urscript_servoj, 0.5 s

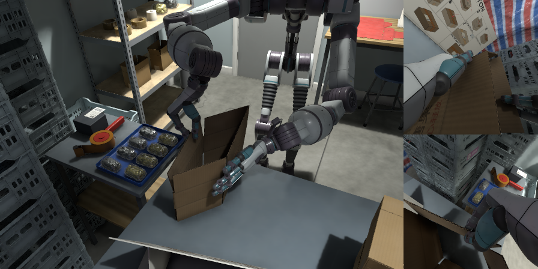R joints 113 34 -82 71 63 -99 131, 926 -272 281, 22 29 -93, -3 -95 -30, 0, tips 20 38 152, 29 56 152, 7 57 153. L joints 70 6 -35 68 71 -38 66, 922 -179 211, 0 -100 -1, -91 0 42, 35, tips 71 -128 93, 37 -177 120, 6 -189 125. Torso joints 450. Base. Camera 1673 35 913, -74 -26 -62, -29 96 -5
servoj([1.9666, 0.6010, -1.4233, 1.2359, 1.1027, -1.7322, 2.2778]) # right
rq_move(255) # right
set_thumb([0.020, 0.038, 0.152]) # right
set_index([0.029, 0.056, 0.152]) # right
set_middle([0.007, 0.057, 0.153]) # right
servoj([1.2178, 0.1118, -0.6043, 1.1947, 1.2454, -0.6638, 1.1515]) # left
rq_move(180) # left
set_thumb([0.071, -0.128, 0.093]) # left
set_index([0.037, -0.177, 0.120]) # left
set_middle([0.006, -0.189, 0.125]) # left
set_torso([0.450])
set_base([0.000, 0.000, 0.0000])

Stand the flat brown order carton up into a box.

servoj([1.9440, 0.6794, -1.4041, 1.3900, 1.0962, -1.8042, 2.4052]) # right
set_thumb([0.025, 0.069, 0.139]) # right
set_index([0.028, 0.036, 0.141]) # right
set_middle([0.007, 0.050, 0.149]) # right
servoj([1.2113, 0.1034, -0.6128, 1.2023, 1.2067, -0.6490, 1.1786]) # left
rq_move(178) # left
set_thumb([0.072, -0.128, 0.093]) # left
set_index([0.038, -0.179, 0.119]) # left
set_middle([0.007, -0.189, 0.126]) # left
set_base([0.000, 0.000, 0.0001])
